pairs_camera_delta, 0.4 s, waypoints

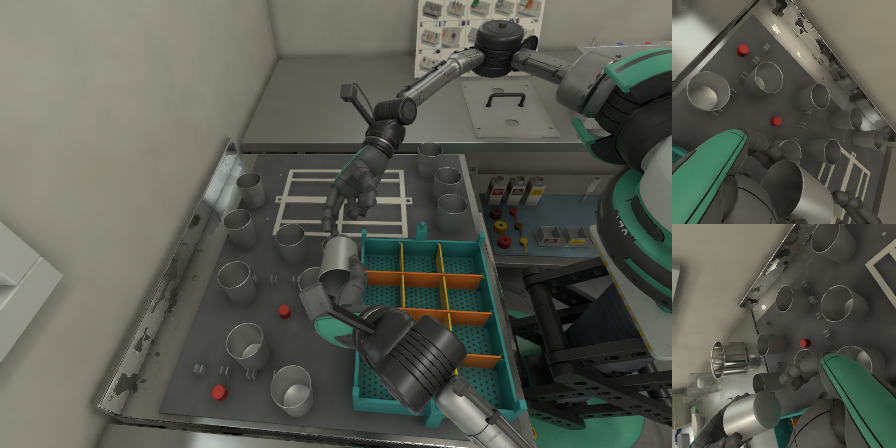R 23 -17 573, -3 76 -65, -67 47 58, 80, tips 15 -1 125, 24 95 126, 6 94 126, -10 41 66, -22 39 59. L 5 77 508, 3 -54 84, 60 -66 -45, 50, tips 15 -14 124, 24 -79 125, 6 -79 125, -10 -42 56, -22 -42 51. Base. Camera 624, -7 -66 -74

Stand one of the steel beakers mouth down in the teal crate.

R: position x=-6 y=+18 z=-15 rotation rx=-1.4 ry=+6.0 rz=-1.0 grip=-1 thumb thumb_x=+0 thumb_y=+1 thumb_z=+0 index index_x=+0 index_y=+0 index_z=+0 middle middle_x=+0 middle_y=-1 middle_z=+0 ring ring_x=+0 ring_y=+0 ring_z=-1 little little_x=+0 little_y=+0 little_z=+0 | L: position x=+4 y=-19 z=+1 rotation rx=+11.9 ry=+0.5 rz=-0.1 grip=-15 thumb thumb_x=+1 thumb_y=-23 thumb_z=-4 index index_x=-1 index_y=+11 index_z=-2 middle middle_x=+0 middle_y=+12 middle_z=-3 ring ring_x=+0 ring_y=+0 ring_z=-1 little little_x=+1 little_y=+0 little_z=+0 | base forward=+0 left=+0 turn_left=+0.0
